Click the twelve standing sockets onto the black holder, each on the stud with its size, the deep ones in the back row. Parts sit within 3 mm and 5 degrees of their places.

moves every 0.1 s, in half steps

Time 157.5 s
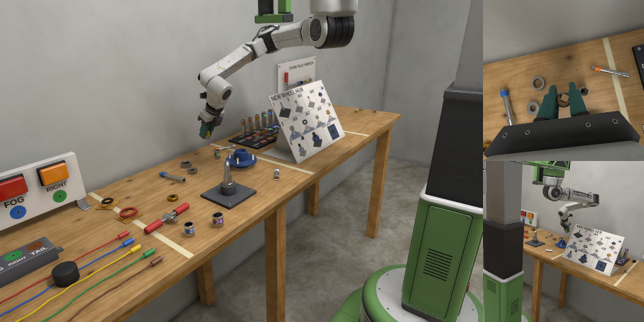C523 R458612582465588534570501571023e532522612

R574500595502532499500
R576500591502532499500
R577498589500532500500
R580498590500532500500e579488519
R581498588500532500500e576484514
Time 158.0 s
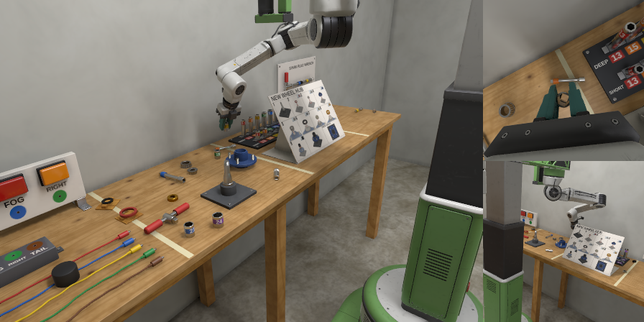C523 R476612603475587542586500551023e553519619

R583498584500532500500e574486510
R585500583500534500500e579488509
R586500581500534500500
R588498580500532500500
R589498579502532499500
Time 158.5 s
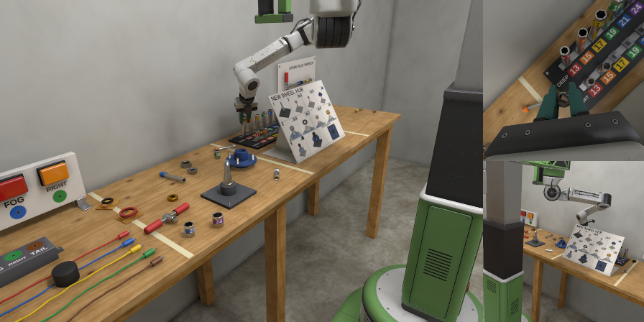C523 R500612627490588547598501521023e574516620

R591498578502532499500
R591500578500532500500e559488492
R591500578500532500500
R587508576500534500500
R580520568500534500500
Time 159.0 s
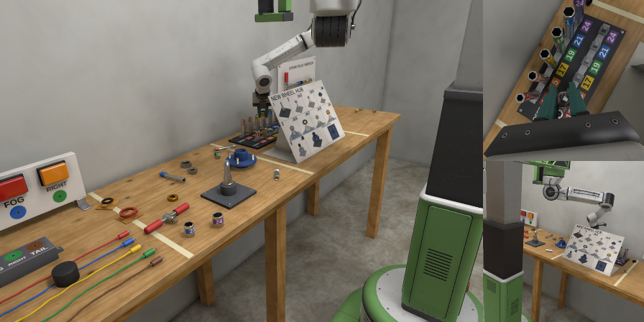C523 R524613648504587548600500491023e590515618

R561544553500524500500
R540564534500512500500
R519566516
R507552505502500499500
R500530500
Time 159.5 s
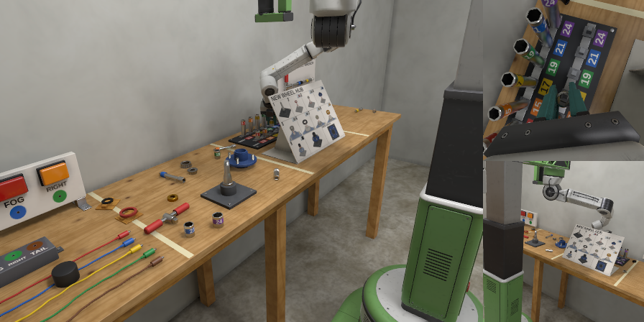C523 R533627656510588547598500479023e592525617

hold
hold
hold
hold
R499506498
R500514500
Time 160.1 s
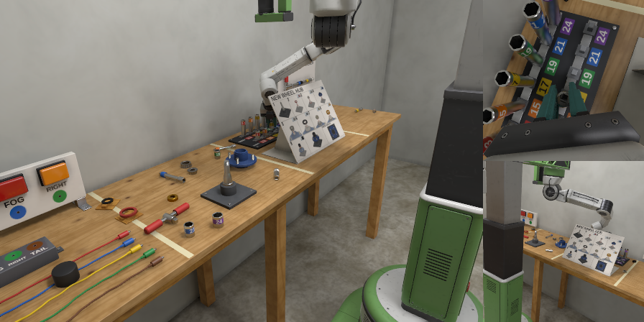C523 R533629656510587548598500480023e592526616

R500520500
R500520500
R499520498
R500522500
R500526500
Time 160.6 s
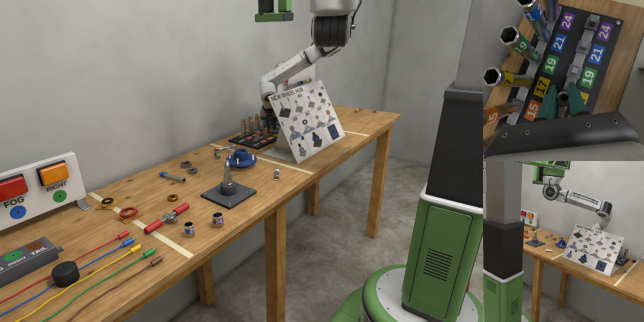C523 R533632656510587548598500480023e591529616

R500530500
hold
hold
R500510500498500501510
R500502500498500501509
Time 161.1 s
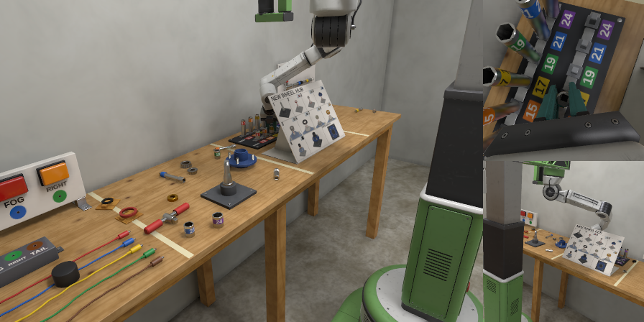C523 R533634656510587548598500480023e591530616

R500500500
hold
hold
hold
hold
hold
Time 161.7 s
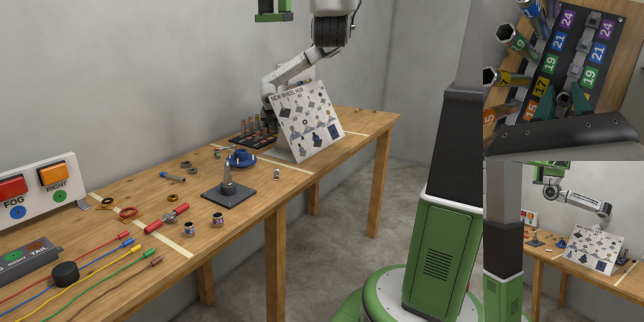C523 R533634656510588547598500480032e591530616

R500474494e504478505
R498446489e511456506
R494418484e511442506
R486408478500498500540e510436505
R464426468500488500540
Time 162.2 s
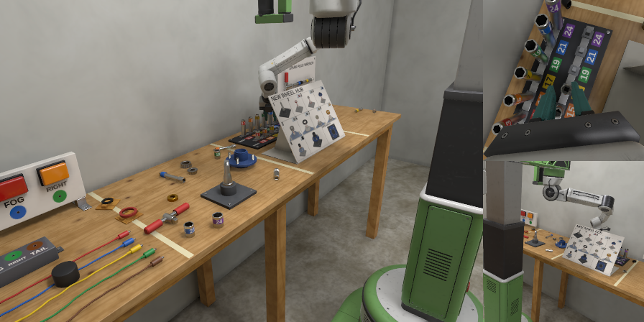C523 R532619653509587548598500480032e593519617

R441452456502478499540
R419482446503472500540
R409498441503468500534
R407508441501466502500
R405508439501466502500e431514506
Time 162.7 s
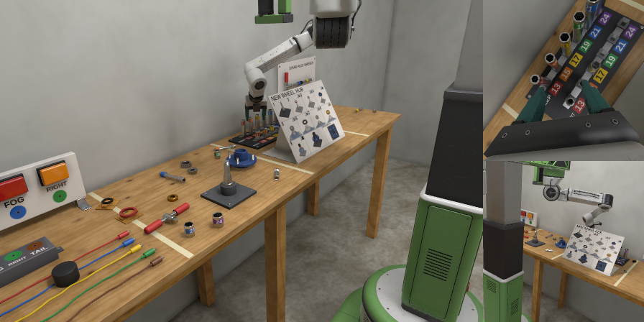C523 R509614638495587550600501508073e582517619

R405508439504466502500e429508506
R405508439504466502500
R405508439501466502500
R405506439501466502500
R408508437503466500500
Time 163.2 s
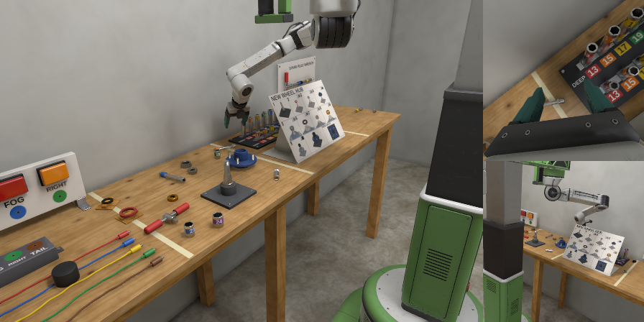C523 R485616622479585548592501538076e564520620

R413508433504466502500e426508490
R421508423504466502500
R433506413501466502500
R449508401501464502500
R462508398503466503500e450512485
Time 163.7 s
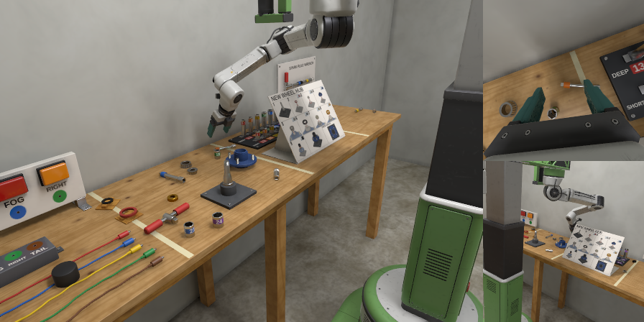C523 R467618600464584541576501565076e546524616

R472514400504468502500
R477522412503470500500
R487532442500482500500
R496536474500492500500
R501526492
